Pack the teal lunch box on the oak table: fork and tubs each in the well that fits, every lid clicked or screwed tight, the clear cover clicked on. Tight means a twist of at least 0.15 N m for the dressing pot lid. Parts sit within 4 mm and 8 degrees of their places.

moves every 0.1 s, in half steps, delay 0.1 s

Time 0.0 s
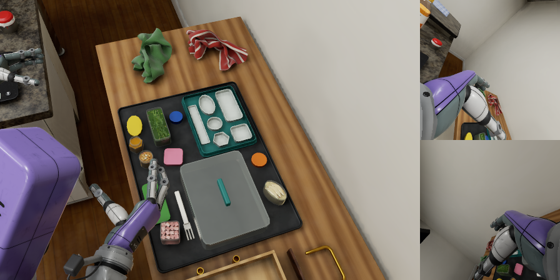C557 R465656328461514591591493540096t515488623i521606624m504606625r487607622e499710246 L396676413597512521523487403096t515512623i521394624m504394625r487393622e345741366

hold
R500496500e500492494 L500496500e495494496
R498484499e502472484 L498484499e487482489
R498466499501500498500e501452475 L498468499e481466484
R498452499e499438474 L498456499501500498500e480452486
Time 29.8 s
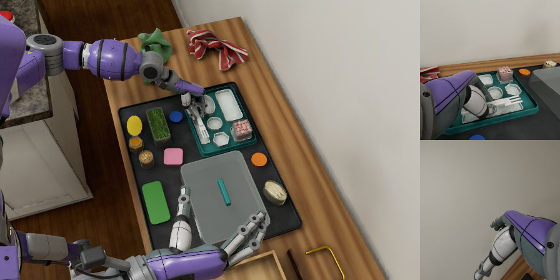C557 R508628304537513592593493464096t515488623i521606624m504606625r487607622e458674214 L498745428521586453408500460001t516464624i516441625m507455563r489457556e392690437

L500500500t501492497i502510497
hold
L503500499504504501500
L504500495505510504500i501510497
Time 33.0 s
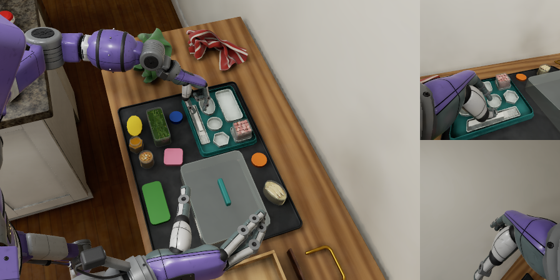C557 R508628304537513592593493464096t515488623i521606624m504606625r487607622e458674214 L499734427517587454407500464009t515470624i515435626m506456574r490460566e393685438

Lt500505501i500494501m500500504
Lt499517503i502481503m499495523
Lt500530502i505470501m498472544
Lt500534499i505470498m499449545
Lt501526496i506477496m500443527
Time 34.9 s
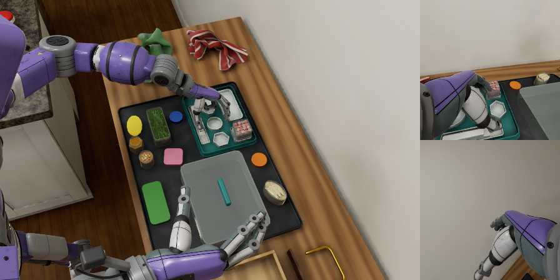C557 R508628304537513592593493464096t515488623i521606624m504606625r487607622e458674214 L512733413523586455410500455068t515494624i524411625m506410625r490460566e402688434

L577496414499484497500i500505500m500505500e579520452
L577496414499484497500t500498500i500501500m500501500e579516445
L576498416498482499500t500492500i500505500m500503500r500500498e579514436
L577500412496482499500t500498500i500501500m500501500r500499500e580514426
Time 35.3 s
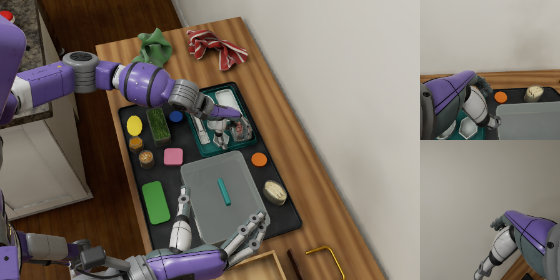C557 R508628304537513592593493464096t515488623i521606624m504606625r487607622e458674214 L530732392530585457417500444055t515488624i524418625m506417625r490460566e423693421

L577502414499484497500t500492500i500505500m500505500r500500498e576510420
L578504410499484497500t500503500i500499500m500499500r500500501e576506410
L577510414499482497500m500499500e574500400
L573516417499482497500i500498500m500498500e568492393
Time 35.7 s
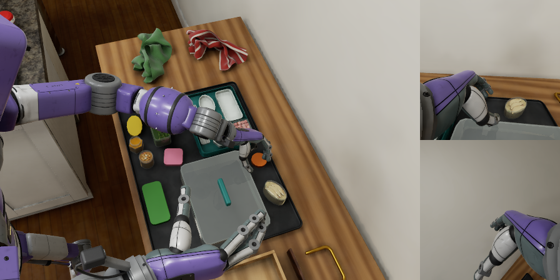C557 R508628304537513592593493464096t515488623i521606624m504606625r487607622e458675214 L544732377535584459423500436049t515484624i524420625m506420625r490460565e435694408

L559524433499486497500
L539528455499490497500
L519520479
L507508494
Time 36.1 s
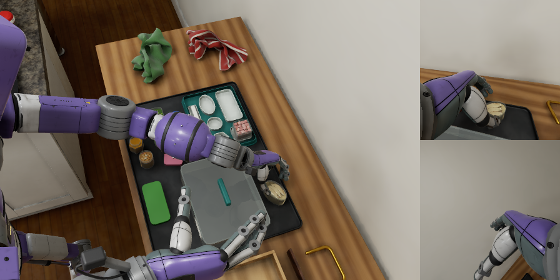C557 R508628304537513592593493464096t515488623i521606624m504606625r487607622e458675214 L555737364539583461429500429054t515487624i524419625m506418625r490460566e446693388

hold
hold
hold
L499510502
L501518503
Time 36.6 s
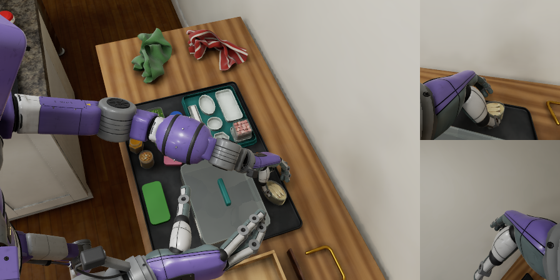C557 R508628304537513592593493464096t515488623i521606624m504606625r487607622e458675214 L556737364540583461430500429054t515487624i524419625m506418625r490460566e446693386

L501526503
L500528500
L500528500
L500522500
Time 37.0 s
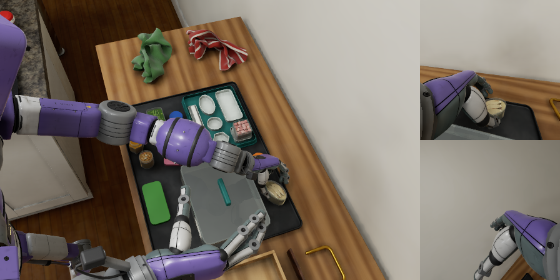C557 R508628304537513592593493464096t515488623i521606624m504606625r487607622e458675214 L556742364539583461430500429054t515487624i524419625m506418625r490460566e446694385

L500514500
hold
hold
Lt500497500i500503500m500503500
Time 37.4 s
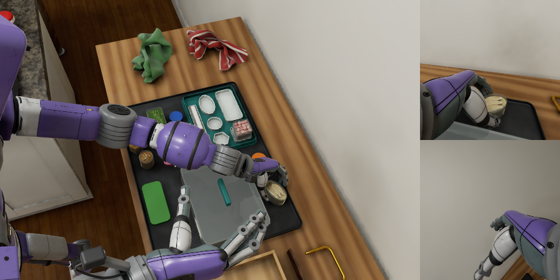C557 R508627304537513592593493464096t515488623i521606624m504606625r487607622e458674214 L556745364540583461430500429054t515487624i524419625m506418625r490460566e446695383

Lt500494500i500505500m500505500
Li500505500m500505500
Lt500495500i500505500m500505500
Lt500496500i500505500m500505500
Li500505500m500505500
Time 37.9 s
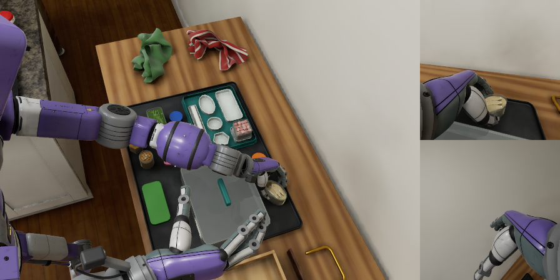C557 R508628304537513592593493464096t515488623i521606624m504606625r487607622e458675214 L556745364540583461430500429043t515482624i524424625m506424625r490460566e446695383

Lt500500499i500501500m500501500
Lt501492499i500503500m500503499r500500499
Lt501484497i499506499m500506498r500500497
Lt502479496i499509498m500508497
Lm500508497r500500497
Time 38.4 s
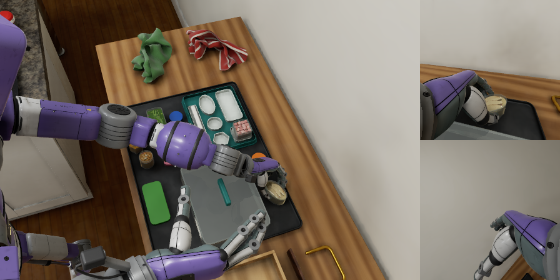C557 R508628304537513592593493464096t515488623i521606624m504606625r487607622e458675214 L556745364540583461430500429038t515480624i524427625m506427625r490460563e446695383

Lt501480496i499511498m500510498r500500497
Lm500510498
Lr500500497
Lr500499497
L500498500
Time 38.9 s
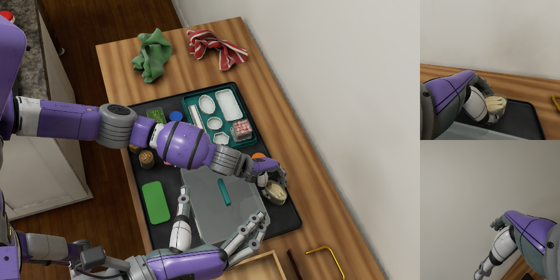C557 R508628304537513592593493464096t515488623i521606624m504606625r487607622e458675214 L556745364540583461430500429038t515480624i524427625m507427625r490460560e446695383

L497478503r500499497
L494454510
L485434528500504500500
L474424545500508500500t502479495r500499499e478482577
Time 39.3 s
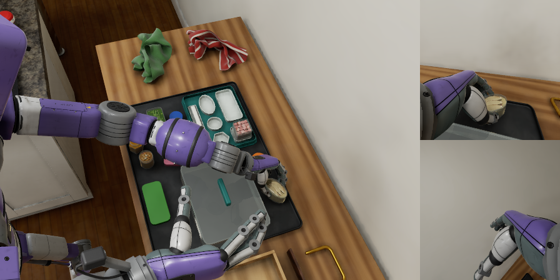C557 R508628304537513592593493464096t515488623i521606624m504606625r487607622e458675214 L555741365540583461430500429038t515480624i524427625m507427625r490459557e446695386

L462434565500512500500e467482590
L453448576500514500500e455486592
L447466587499514502500e448494589
L446474588499516502500e444492581
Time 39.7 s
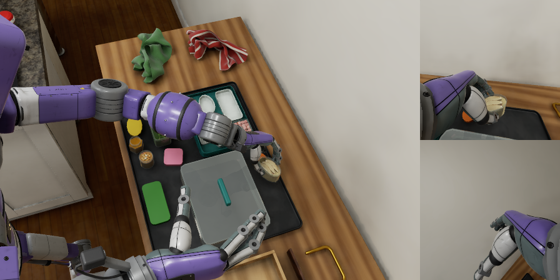C557 R508628304537513592593493464096t515488623i521606624m504606625r487607622e457674214 L548728377537583459425501434038t515480624i524427625m507427625r490458556e439692403

L444484594499516502500e438492577
L445490592500516500500e437488568
L443498591500516500500
L442502593500516500500
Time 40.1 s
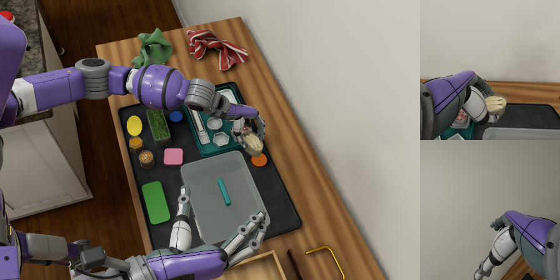C557 R508628304537513592593493464096t515488623i521606624m504606625r487607622e458675214 L536724395532584456418500442038t515480624i524427625m507427625r490458556e427690419

L442508593500516500500
L445510590498514499500
L445516592499514502500
L445520590499514502500
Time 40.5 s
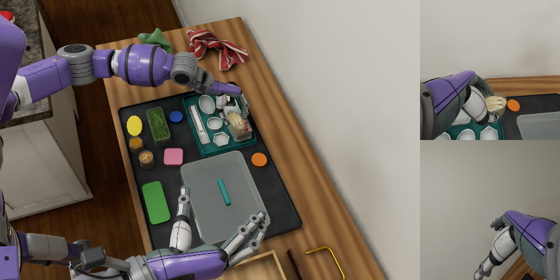C557 R508628304537513592593493464096t515488623i521606624m504606625r487607622e458674214 L524725415527584452413501452038t515480624i524427625m507427625r490458556e414689429

L445524590500516500500
L446526588500516500500
L448532583500514500500
L453534576500512500500
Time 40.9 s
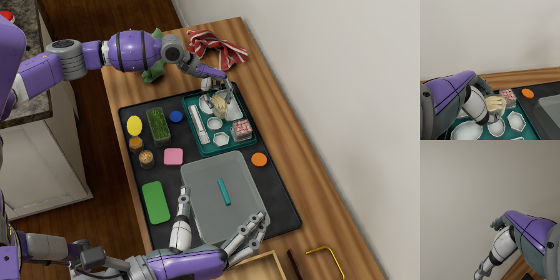C557 R508628304537513592593493464096t515488623i521606624m504606625r487607622e458674214 L513730433521584449408500461038t515480624i524427625m507427625r490458556e407689432

L463538556500510500500
L478532534502506501500
L490522515502504501500
hold
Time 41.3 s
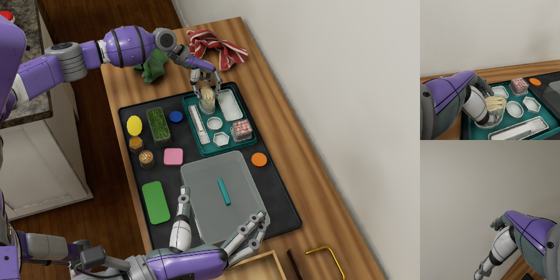C557 R508628304537513592593493464096t515488623i521606624m504606625r487607622e458674214 L505737445518583448405500468038t515480624i524427625m507427625r490458556e407691431

Lt503480495m499510497r500499500
hold
hold
L502502501502498501500
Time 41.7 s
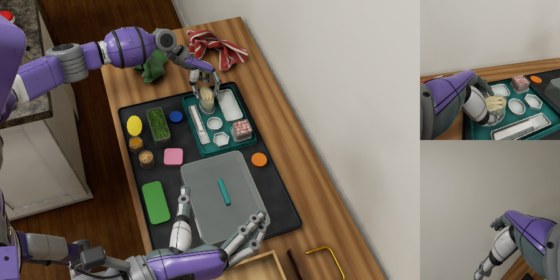C557 R508627304537513592593493464096t515488623i521606624m504606625r487607622e458674214 L505738446518584448405500468038t516480624i524427626m506427625r490457556e408691431

L504508501502496501500
L504516501
L500524500
L500524500
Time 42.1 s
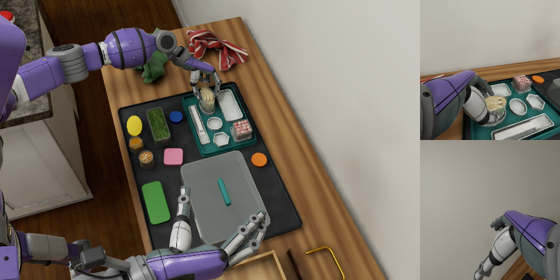C557 R508628304537513592593493464096t515488623i521606624m504606625r487607622e458674214 L505741446518584449406500467038t516480624i524427626m506427625r490457556e408692430

L500520500t501485497i499508498m500507498
Lt500495499i500503499m500503499
Lt500501500i500499500m500499500
Lt500501500
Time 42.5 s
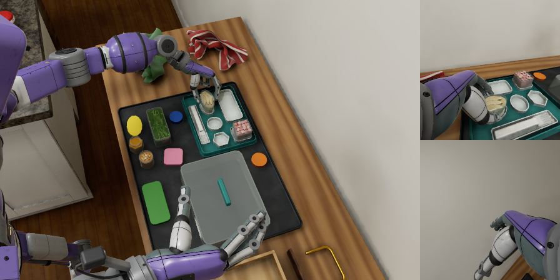C557 R508628304537513592593493464096t515488623i521606624m504606625r487607622e458674214 L505744446518584449406500467039t516481624i524427625m506427625r490457556e409693429

Li500499500m500499500
Lt500501500i500499500m500499500
Lt500504500i500495500m500495500
Li500496500r500502504
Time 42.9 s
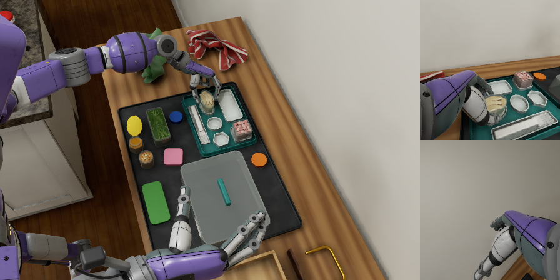C557 R508628304537513592593493464096t515488623i521606624m504606625r487607622e458674214 L505744446518584449406500467044t516483624i524424625m506424625r490457556e409693429

Lr500503506
Lt499500500r500503507
Lr500501506
Lr500500504
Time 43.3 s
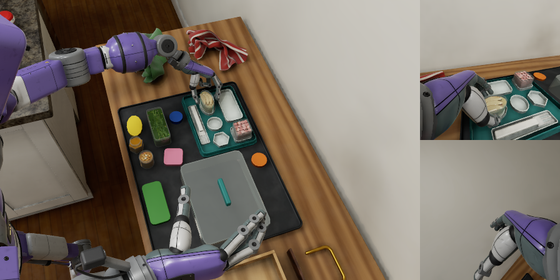C557 R508628304537513592593493464096t515488623i521606624m504606625r487607622e458674214 L505744446518584449406500467050t515486624i524421625m506421626r490460562e409693429

hold
Lr500500501
hold
L500498500
L500484500e494486509
L498464499
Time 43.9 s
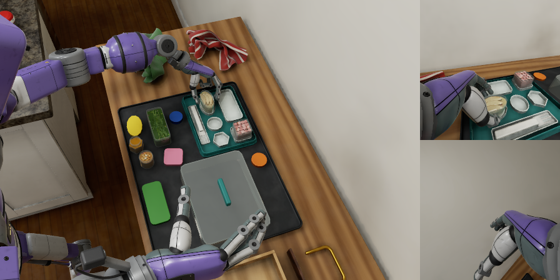C557 R508628304537513592593493464096t515488623i521606624m504606625r487607622e458674214 L505744446518584449406500467049t515485624i524421625m506421626r490460566e409693429

L495444496504500501500
L488436491507500505500t500503500i500497500m500498500
L478432480517500507500t500507500i500494500m500494500
L462444470524502509500t500506500i500494500
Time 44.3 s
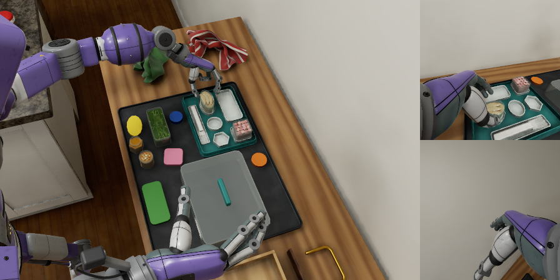C557 R508628304537513592593493464096t515488623i521606624m504606625r487607622e458674214 L504734446517586451406500467050t515486624i524421625m506421626r490460566e404688434

L456460464528502511500
L456474464530502512500
L457484462530502512500
L456490464530502512500
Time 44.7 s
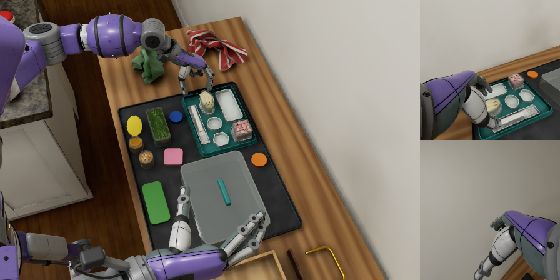C557 R508627304537513592593493464096t515488623i521606624m504606625r487607622e457674214 L496725440511595469406500467061t515491624i524415625m506415625r490460566e393681439

L456494464528500511500
L456498464530500512500
L456504464530502512500
L456508464530502512500
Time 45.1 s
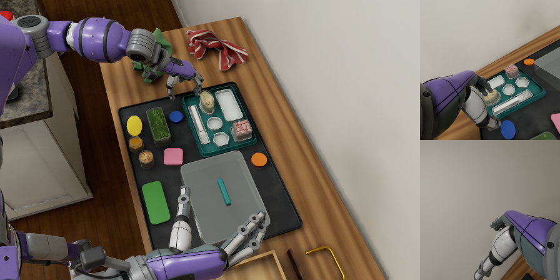C557 R508628304537513592593493464096t515488623i521606624m504606625r487607622e458674214 L486724433503600491406500467061t515491624i524415625m506415625r490460566e387677441

L457512462530502512500
L458516464530500512500
L458520464530500512500
L456526464530500512500e512510498
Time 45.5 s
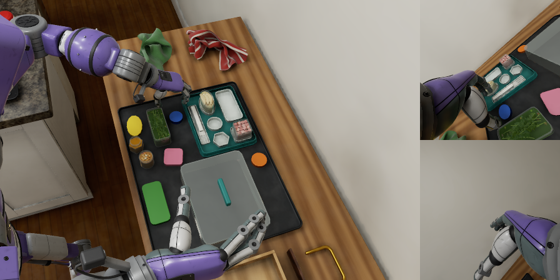C557 R508628304537513592593493464096t515488623i521606624m504606625r487607622e458674214 L477726426496599513405500468061t515491624i524415625m506415625r490460566e385678441

L461534468526502510500
L466540472522502509500
L478540480514500508500
L487536489509500506500
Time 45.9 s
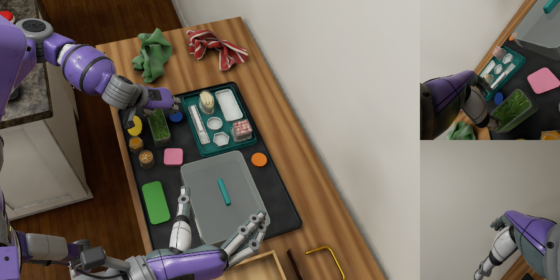C557 R508627304537513592593493464096t515488623i521606624m504606625r487607622e458675214 L468733420489594533405500468061t515491624i524415625m506415625r490460566e388682440

L496522494
hold
hold
hold
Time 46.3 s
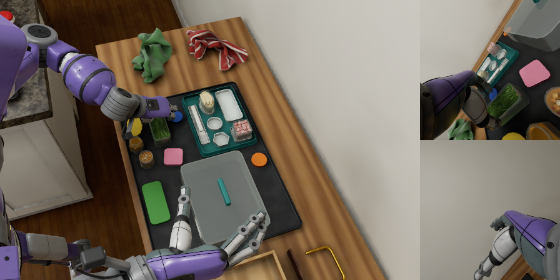C557 R508627304537513592593493464096t515488623i521606624m504606625r487607622e458675214 L466737419488593535405499468061t515491624i524415625m506415625r490460566e388684439

L502506501
L502516501503498499500
L500526500
L500530500
L500528500
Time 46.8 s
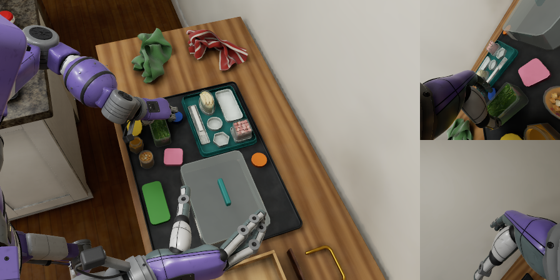C557 R508628304537513592593493464096t515488623i521606624m504606625r487607622e458675214 L467741419488592536406500467061t515491624i524415625m506415625r490460566e389686439

L500524500
L499514502
hold
L500500500
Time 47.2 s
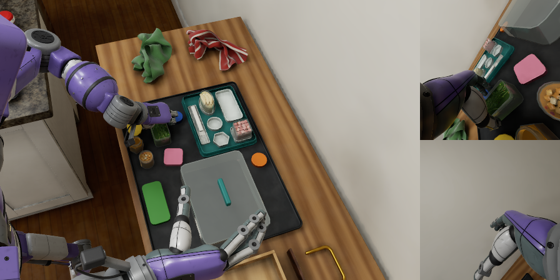C557 R508628304537513592593493464096t515488623i521606624m504606625r487607622e458675214 L467745419488593536406500467061t515491624i524415625m506415625r490460566e389687438

Lt500496500i500503500m500503500
Lt500494500i500505500m500505500
hold
Lt500495500i500505500m500505500
Lt500496500i500505500m500505500
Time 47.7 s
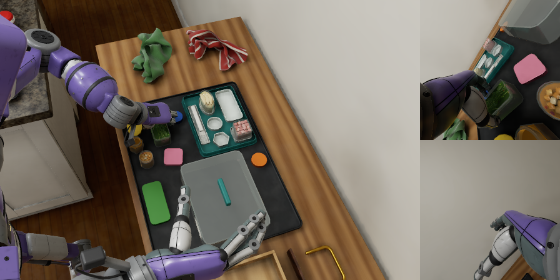C557 R508628304537513592593493464096t515488623i521606624m504606625r487607622e458675214 L467745419488593536406500467052t515487624i524419625m506419626r490460566e389687438

Lt500501500i500505500m500502500
Lt500497500i500501500
Lt501488498i499504499m500505498r500500498
Lt502479497i499507499m500508498r500500497
Lt502479496i499509498m500509497
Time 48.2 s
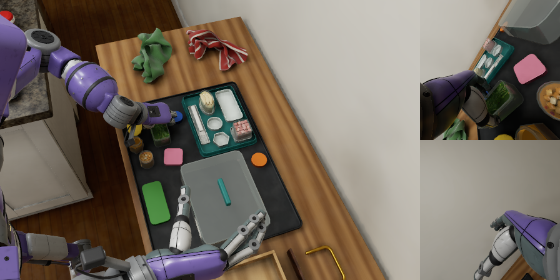C557 R508628304537513592593493464096t515488623i521606624m504606625r487607622e458675214 L467745419488593536406500467049t515486624i524422625m506422625r490460565e389687438

Lt501479496i499511498m500511497r500500497
Lr500500497
Li499511499m500511498
Lr500500497
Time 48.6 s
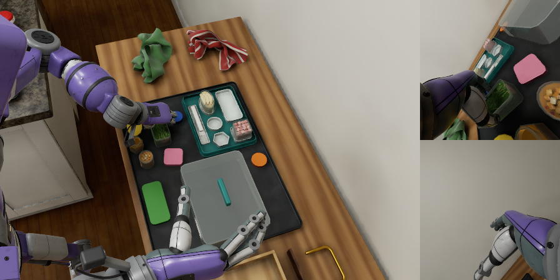C557 R508628304537513592593493464096t515488623i521606624m504606625r487607622e458675214 L467745419488593536406500467047t515484624i524422625m506422625r490460560e389687438

hold
L500496500
L500474500r500499498
L507450505
L534440518
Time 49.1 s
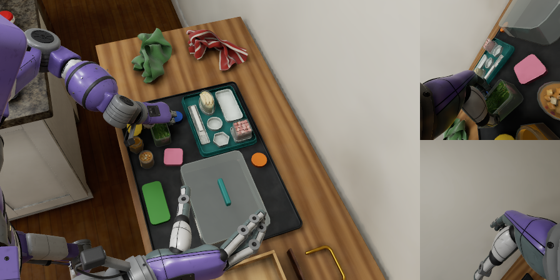C557 R508628304537513592593493464096t515488623i521606624m504606625r487607622e458675214 L467741419488593536405500467047t515484624i524422625m506422625r490459558e389685439

L566444530r500499499e542482497
L586452538e557486492
L597456542e565490487
L599468543r500499499e567496481
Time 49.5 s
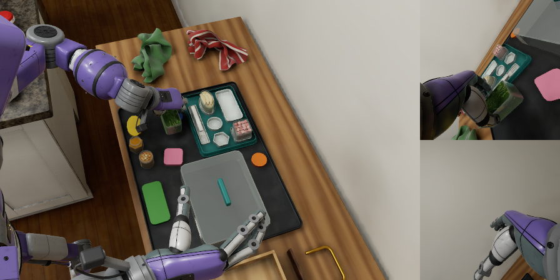C557 R508627304537513592593493464096t515488623i521606624m504606625r487607622e458674214 L478732425488592536406500467047t515484624i524422625m506422625r490458556e396683438

L600472546500500500500
L600478546
L602484546
L602494546501502498500
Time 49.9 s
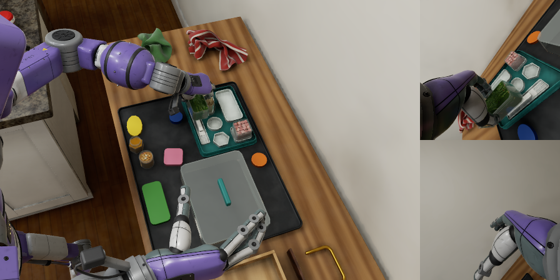C557 R508628304537513592593493464096t515488623i521606624m504606625r487607622e458674214 L499726434486593535406499467047t515484624i524422625m506422625r490457556e411682433

L600508546
L587532541
L570554534
L541562521
